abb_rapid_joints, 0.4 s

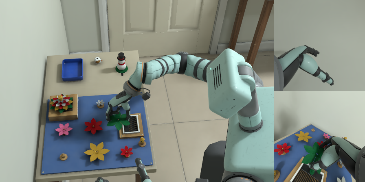R joints 75 48 -33 115 91 -96 83, 555 -49 873, -11 33 -94, 93 36 2, 36, tips 13 6 104, 13 71 105, 5 37 59. L joints 41 74 61 136 -147 96 -91, 410 364 1248, 77 -62 15, -59 -78 -18, 81, tips 13 10 103, 18 -89 104, 3 -90 105. Torso joints 97. Camera 280 731 1917, 17 -66 -73, -96 -26 1
T_ROB_R: MoveAbsJ [74.5,48.2,-32.7,115.3,90.5,-95.6,83.5], vmax, fine, tool0;
T_ROB_R: g_MoveTo 35.5;
T_ROB_R: Set_thumb [13.0,5.9,104.1];
T_ROB_R: Set_index [13.2,71.4,105.1];
T_ROB_R: Set_middle [5.1,36.6,58.8];
T_ROB_L: MoveAbsJ [40.5,74.2,60.5,135.6,-146.6,96.2,-90.6], vmax, fine, tool0;
T_ROB_L: g_MoveTo 80.6;
T_ROB_L: Set_thumb [12.7,10.3,103.3];
T_ROB_L: Set_index [17.8,-89.0,104.3];
T_ROB_L: Set_middle [3.4,-89.5,105.3];
Set_torso [97.4];

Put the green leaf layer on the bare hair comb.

T_ROB_R: MoveAbsJ [71.1,53.2,-30.2,121.5,93.5,-96.7,85.1], vmax, fine, tool0;
T_ROB_R: g_MoveTo 20.9;
T_ROB_R: Set_thumb [13.1,8.9,104.2];
T_ROB_R: Set_index [13.3,68.0,105.1];
T_ROB_R: Set_middle [5.1,36.6,59.0];
T_ROB_L: MoveAbsJ [40.6,74.4,60.5,135.4,-146.6,96.2,-90.5], vmax, fine, tool0;
T_ROB_L: Set_middle [3.4,-89.4,105.3];
